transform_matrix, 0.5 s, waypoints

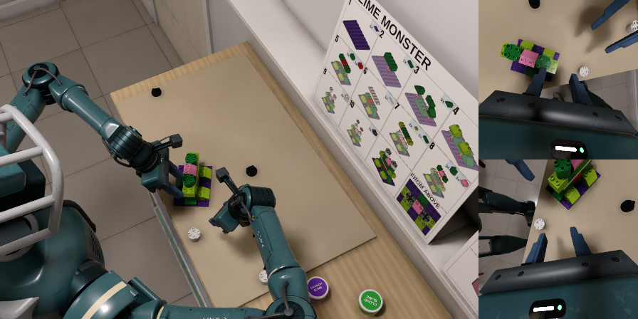R 408 -142 111, -3 53 -85, 100 6 0, 46. L 394 -13 132, 30 -31 -90, -72 -69 0, 46. Base. Camera 2 -597 1242, 41 38 -83, 65 -76 -4
right matrix: -0.049 0.998 -0.025 0.408 0.845 0.055 0.532 -0.142 0.532 0.005 -0.846 0.111; gripper: 0.046
left matrix: 0.628 -0.719 0.298 0.394 -0.648 -0.695 -0.312 -0.013 0.432 0.003 -0.902 0.132; gripper: 0.046
base: 0.000 0.000 0.000

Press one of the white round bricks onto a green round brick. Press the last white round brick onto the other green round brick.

right matrix: -0.348 0.917 -0.196 0.400 0.790 0.400 0.465 -0.189 0.504 0.007 -0.863 0.100
left matrix: 0.923 -0.248 0.296 0.366 -0.235 -0.969 -0.077 -0.063 0.306 0.002 -0.952 0.105
